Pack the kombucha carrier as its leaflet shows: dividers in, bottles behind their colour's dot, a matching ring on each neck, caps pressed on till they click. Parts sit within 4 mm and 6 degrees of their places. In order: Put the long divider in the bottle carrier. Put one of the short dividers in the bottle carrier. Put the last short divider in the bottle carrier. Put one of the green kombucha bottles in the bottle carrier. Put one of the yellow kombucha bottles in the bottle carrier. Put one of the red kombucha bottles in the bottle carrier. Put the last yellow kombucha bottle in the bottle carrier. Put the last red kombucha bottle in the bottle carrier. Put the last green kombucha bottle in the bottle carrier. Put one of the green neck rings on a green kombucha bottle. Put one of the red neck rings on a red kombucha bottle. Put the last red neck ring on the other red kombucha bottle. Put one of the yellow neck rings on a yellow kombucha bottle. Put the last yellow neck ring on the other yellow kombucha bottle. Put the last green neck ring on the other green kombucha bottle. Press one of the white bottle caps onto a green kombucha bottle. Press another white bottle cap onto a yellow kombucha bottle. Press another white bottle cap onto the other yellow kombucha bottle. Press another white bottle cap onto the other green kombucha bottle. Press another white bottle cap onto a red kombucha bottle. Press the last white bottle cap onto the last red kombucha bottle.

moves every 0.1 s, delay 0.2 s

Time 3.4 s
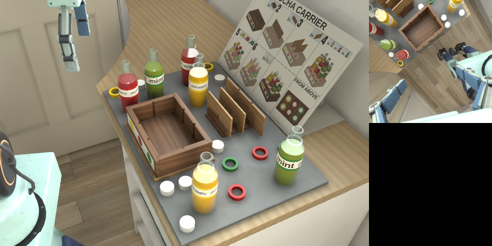C543 R443610428499600499504499400138e422521346

hold
B499502500
B498507500
B496513500
B493520500
B491526500
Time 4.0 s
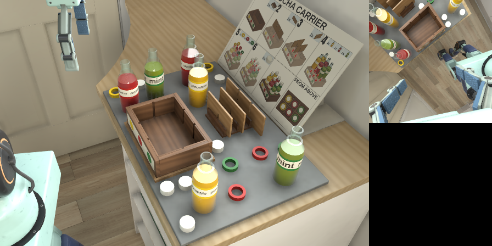C543 R442610429499600499504499400138e422521347

B490530500
B489533500
B489534500
B489534500
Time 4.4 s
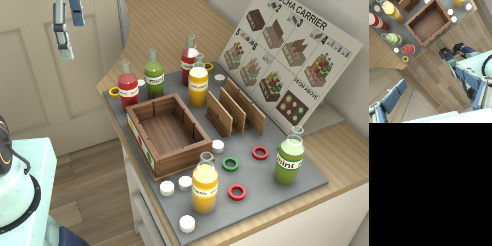C543 R437610440499600499504499400138e417521356

B489533500
B490530499
B492526499
B493521500
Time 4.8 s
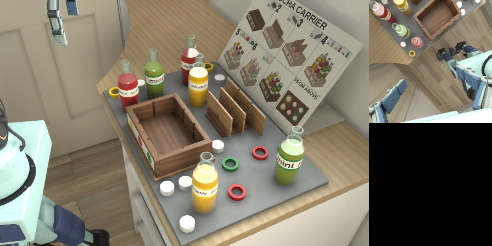C543 R430610454499600499504499400138e410521371

B495515500
B497508500
hold
hold
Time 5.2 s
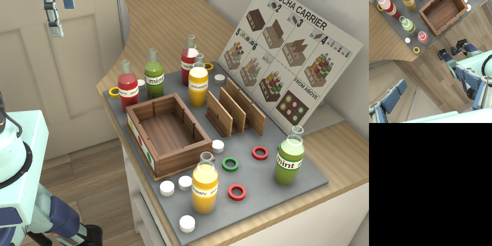C543 R426610462500600499504499400138e406521380

hold
hold
hold
hold
hold
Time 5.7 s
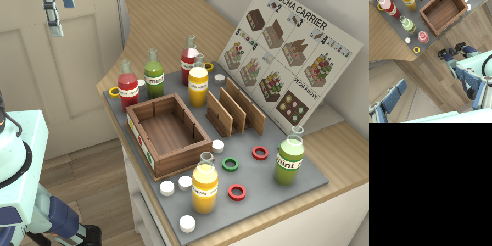C543 R426610462499600499504499400138e406521380

hold
Re495500501
hold
R501500500500500500460
R506502500500500500460
R515505499500500500460
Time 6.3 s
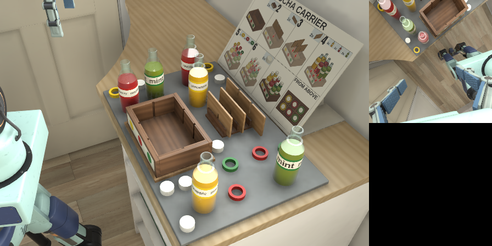C543 R426610462499600499504499400138e404521380

R530510498500500500460
R545514496500500500460
R556516496500500500460
R560517496500500500460
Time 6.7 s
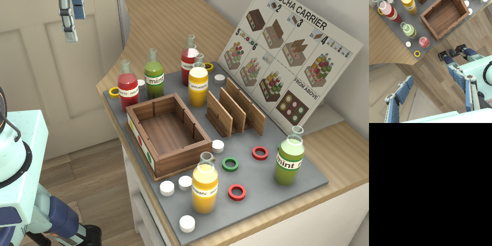C543 R436613462499600499504499400098e405521383

R560518496500500500460
R560518495500500499461e518507531
R561518495e525509529
R561518495
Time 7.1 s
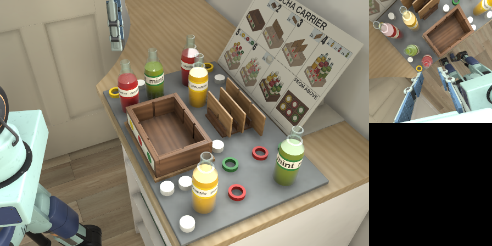C543 R461621460498600498504498400039e408522396

R561519496501500499500
R561519496
R561518496
R561518496
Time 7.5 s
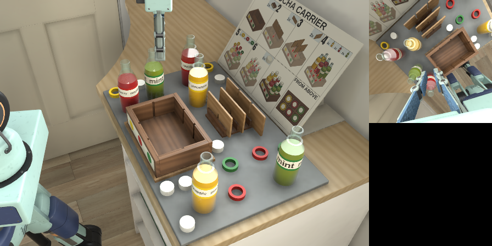C543 R487629458498600498504499400022e420528409

R555517497501497499500
R547514497501493499500
R537510498501483499500
R527508499501472499500
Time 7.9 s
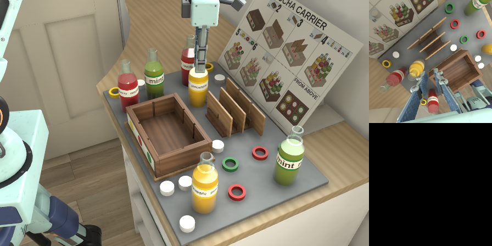C543 R512636456498600499507499400022e436538419

R520507500501467499500
R518506500501465499500
R517506499501464499500
R516506499501465499500e512508498
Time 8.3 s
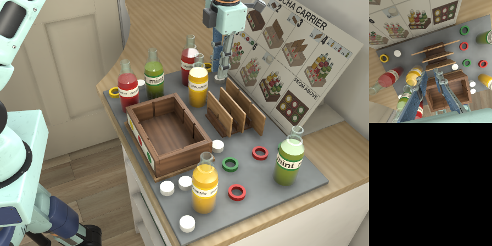C543 R524640456499600499547499412022e447545420

R515506499501465499500
R515506500501465500500
R515507499501465500500
R515508498500465500500
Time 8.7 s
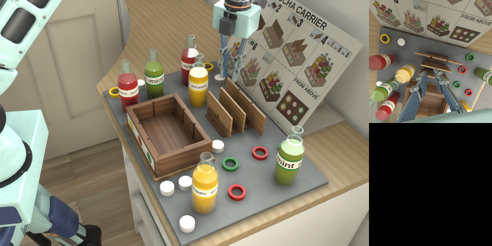C543 R530642455500600499585500448022e453549419

R515509499500465500500
R515510499501465500500
R515513499501465499500
R513515499501467499500
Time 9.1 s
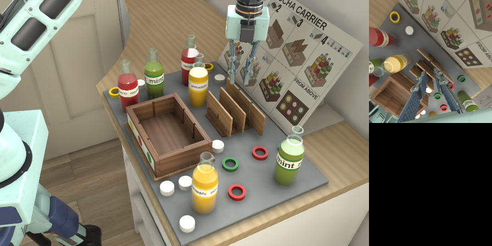C543 R537646455500600499600500498022e461554417

R509515500501475500500
R504513500500485500500
R501508500500493499500
hold
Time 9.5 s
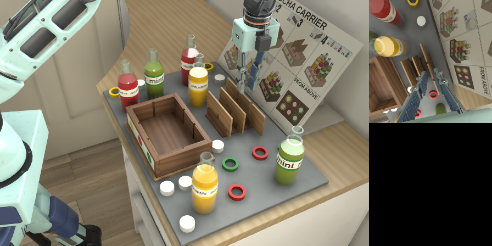C543 R542652454500600500592501539022e467559415

hold
hold
hold
R500506500
R500513499500499501500
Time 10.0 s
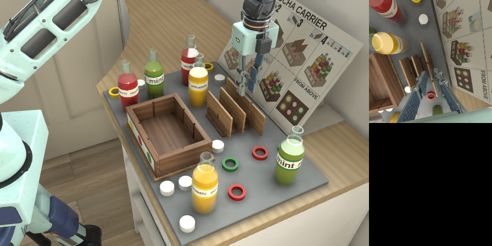C543 R542653454501600500591500542022e467560415

R500520499
R500522499
R499518500
R500511500500500499478
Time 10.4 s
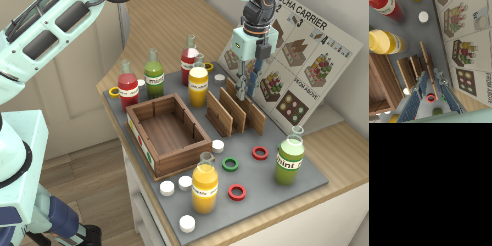C543 R542658454500600500590500543022e468562415

R500505500
R500503500
hold
hold
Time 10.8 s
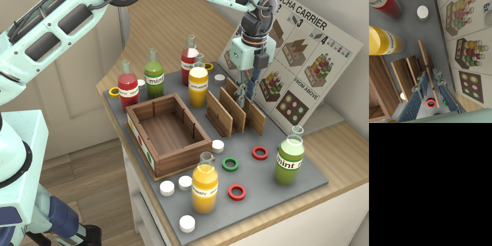C543 R542664454500600500590500543011e469563416

hold
R500491500
R500480500
R500465500
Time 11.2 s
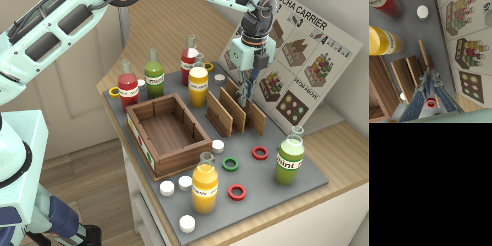C543 R542664454500600500590500543004e469563416

R498456497
R488459487e483473491
R477469474e475464484
R465483463e468459477
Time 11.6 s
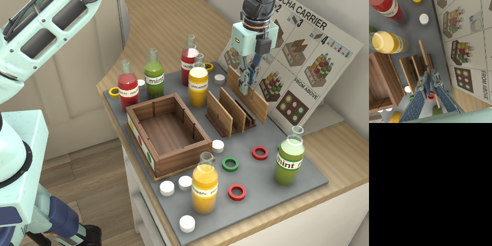C543 R542651454501600500590499543004e466558414

R456493457500500501500e464459474
R448498462e460463476
R442499469e457467479
R438500481e456473483
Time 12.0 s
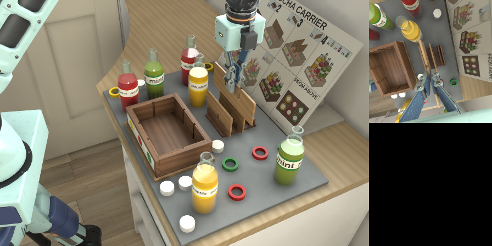C543 R528642439501600501590499543004e453541404

R437501490e457478486
R443505496
R454509499500500502500
R473512500
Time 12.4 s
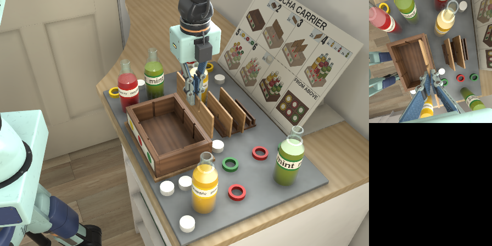C543 R502642430501600501590498543004e433528396

R489512500
R497509500
hold
hold
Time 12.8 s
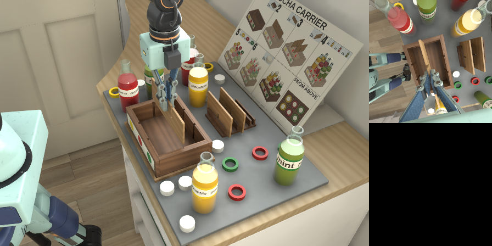C543 R489647429500600501590500543004e427526394

hold
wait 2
R500502499500500499500
R500504499
R500505499
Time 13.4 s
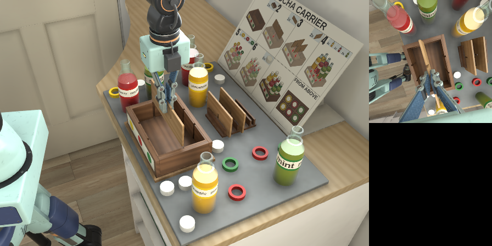C543 R489648429500600501590500543004e427526394

R500505499
R500504499
R500504499
R500504500
